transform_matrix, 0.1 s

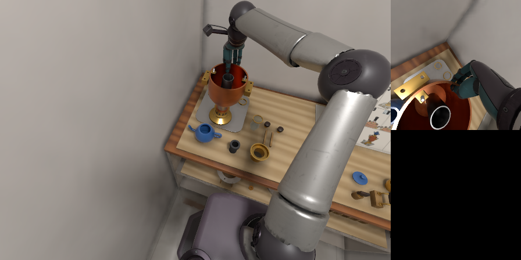R 619 264 248, -27 -15 -95, 90 32 -31, 0, tips 16 39 123, 22 54 125, 4 52 124, -12 44 119, -28 51 110. Base. Camera 7 179 765, 48 18 -86, 35 -94 0
matrix: -0.353 0.895 -0.272 0.619 0.935 0.323 -0.148 0.264 -0.044 -0.307 -0.951 0.248; gripper: 0.000; thumb: 0.016 0.039 0.123; index: 0.022 0.054 0.125; middle: 0.004 0.052 0.124; ring: -0.012 0.044 0.119; little: -0.028 0.051 0.110
base: 0.000 0.000 0.000

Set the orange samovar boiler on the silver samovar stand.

matrix: -0.353 0.890 -0.288 0.619 0.935 0.321 -0.152 0.265 -0.043 -0.323 -0.945 0.209; thumb: 0.014 0.070 0.108; index: 0.019 0.031 0.113; middle: 0.005 0.043 0.119; ring: -0.011 0.041 0.117; little: -0.027 0.051 0.110
